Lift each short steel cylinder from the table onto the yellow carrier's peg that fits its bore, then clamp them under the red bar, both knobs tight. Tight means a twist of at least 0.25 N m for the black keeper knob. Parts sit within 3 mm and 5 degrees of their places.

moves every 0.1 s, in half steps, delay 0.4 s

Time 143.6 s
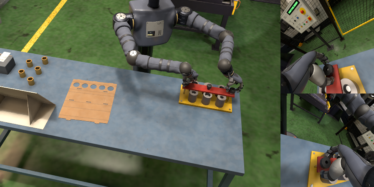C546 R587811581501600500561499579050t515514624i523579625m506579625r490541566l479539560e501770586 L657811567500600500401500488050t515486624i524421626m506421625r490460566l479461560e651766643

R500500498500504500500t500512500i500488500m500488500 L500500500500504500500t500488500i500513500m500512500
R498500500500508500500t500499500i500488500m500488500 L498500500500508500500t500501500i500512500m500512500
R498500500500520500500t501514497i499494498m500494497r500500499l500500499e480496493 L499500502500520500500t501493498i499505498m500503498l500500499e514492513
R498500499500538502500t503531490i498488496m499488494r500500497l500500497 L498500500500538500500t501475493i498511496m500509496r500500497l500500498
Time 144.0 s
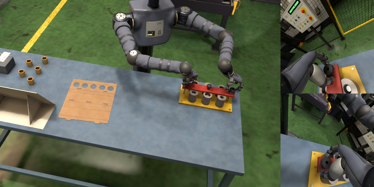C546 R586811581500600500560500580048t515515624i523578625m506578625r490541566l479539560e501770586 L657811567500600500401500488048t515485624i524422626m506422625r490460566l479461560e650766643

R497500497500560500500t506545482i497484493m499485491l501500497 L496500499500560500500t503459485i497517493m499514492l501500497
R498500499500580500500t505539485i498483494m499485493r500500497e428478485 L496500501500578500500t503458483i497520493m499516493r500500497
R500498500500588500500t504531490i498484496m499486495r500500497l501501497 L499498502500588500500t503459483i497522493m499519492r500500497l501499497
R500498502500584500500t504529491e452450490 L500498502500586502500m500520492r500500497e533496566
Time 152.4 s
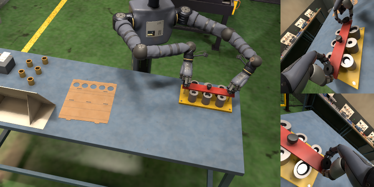C546 R587811581500600499491499400039t511519624i524572625m506573626r490542556l478542551e509761588 L657811567500600500578500563039t515480625i525427626m506427626r490458556l478459551e659768656

R498498500502414500500t501502500r500500502l501498503 L498500500498416500500m500502500l500500503
R498500500502416500500r500500502e437504489 L498500500498416500500r500500502l500500502
R500500498502416500500r500500502 L500498500498414500500r500500502l501501502
R500500498502414500500r500500502e462496495 L500498498500414500500l501501502
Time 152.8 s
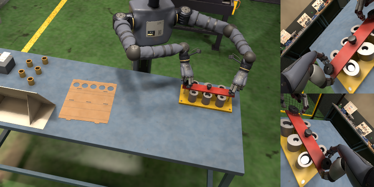C546 R587811581500600500536500407052t514512624i524579625m506580626r490541561l478540555e499760584 L657811567500600501541499591053t515487624i524420625m506419625r490459561l478460554e663767666

R500500500501416498500r500500502l500501501 L500498498500414500500i500501500r500500501
R500500498501418498500r500500502 L500500498500416500500
R500502498502420500500 L500502500500418500500
R500500498502418500500 L502502500502416501500
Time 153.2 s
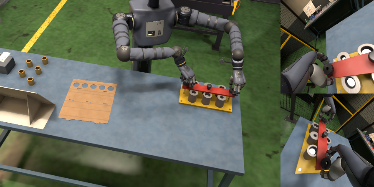C546 R586811581499600500589501454050t515514624i524579625m506580626r490540564l479538558e484760582 L657811567500600500472500596051t515486624i524420625m506421625r490460565l479461559e665764669

R500500500500414500500 L502502500502414501500e466500430
R500500502500408500500e563536513 L500502500502408500500
R500500502500400500500 L500500500502398500500e448498418
R500502502502416500500 L498502500502416501500
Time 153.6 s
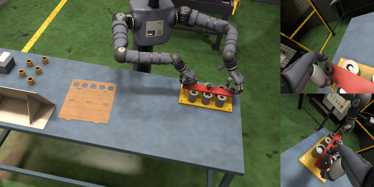C546 R586811581499600500600501505050t515514624i524579625m506580626r490540566l479539559e483763582 L657811567500600499427501568050t515486624i524421625m506421625r490460566l479461559e662765662

R502498500500458498500 L498500500502458500500
R500498500498488500500
hold
R499498502
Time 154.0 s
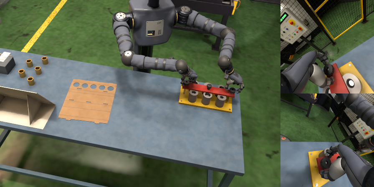C546 R586811581500600500568500573050t515514624i524579625m506580626r490540566l479539559e500770586 L657811566500600499400500498050t515486624i524421625m506421625r490460566l479461559e651765644

hold
hold
hold
L500500500
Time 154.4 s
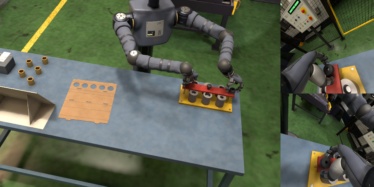C546 R586811581500600500560500580050t515514624i524579625m506580626r490540566l479539559e502770586 L657811567500600499401500488050t515486624i524421625m506421625r490460566l479461559e650765643

hold
hold
R500500500500502500500t500504500i499496500m500495500 Lt500496500i500504500m500504500
R500500500500504500500t500512500i499488500m500488500 L500500500500502500500t500488500i500512500m500512500
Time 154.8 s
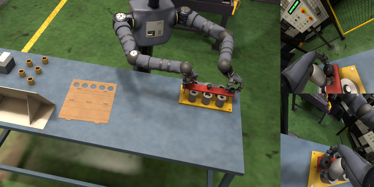C546 R586811581500600500560500580050t515514624i524579625m506580626r490540566l479539559e502770586 L657811567500600500401500488050t515486624i524421625m506421625r490460566l479461559e650765643

R500500500500506500500i500488500m500487500 L498498500500506500500
R500500500500512500500t500511500i500488500m500487500 L498498500500512500500t500489500i500511500m500512500
R500500500500528500500t501506499i499497499m500498499e467496492 L500500500500528500500t500495499i499502500m500503499
R498502499500546500500t503523494i498490497m500492496r500500498l500500498 L500500500500548500500t501479494i498509497m500510495r500500498l500499498
R498502499500570500500t505538485i497484494m499486492r500500497l501500497 L498500500500570500500t503464486i498516494m499516492r500500497l501500497
